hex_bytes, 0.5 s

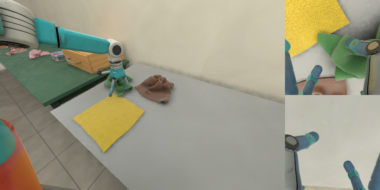R 380 147 50, 0 100 0, -29 0 96, 60, tips 0 -37 124, 96 0 109, 0 36 123, -92 0 112. L -133 348 485, -1 100 0, -93 -1 36, 56, tips 0 35 123, 93 0 112, 0 -34 123, -92 0 112. Base. Head 34 40. Camera 406, 0 65 76, 100 0 0

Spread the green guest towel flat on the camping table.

8008008008008008008768008008008008008008008008008008008008087FE98F7FD8068318DF8008008008008008008008008007F48007F2800800800800800
